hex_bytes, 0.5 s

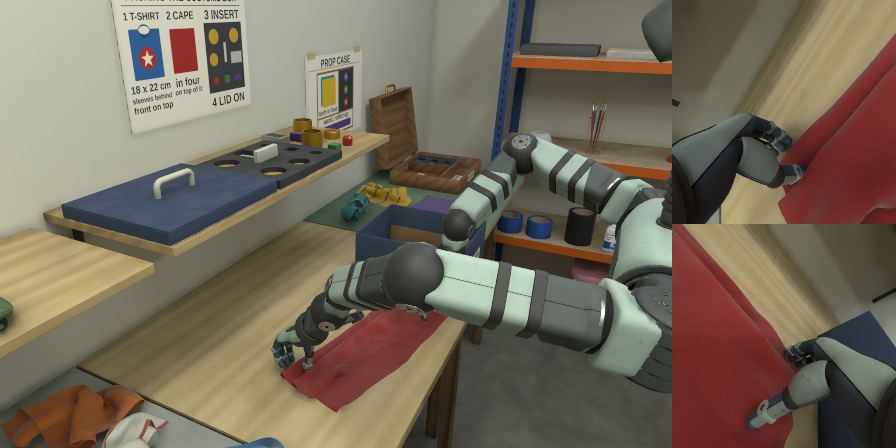R 170 681 1084, -1 100 0, -75 -1 66, 81, tips 13 -10 103, 18 89 104, 3 90 105, -11 90 102. L -82 674 869, -2 100 2, 75 3 -66, 30, tips 13 -18 104, 18 -61 105, 4 -60 105, -11 -61 102. Base. Camera 693, 0 39 92, 100 0 0

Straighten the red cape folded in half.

80981A74981480581B5448008F58267F275981C8037D27FA801799800800800800800800800A12800800800800800800800800800800800800800800800
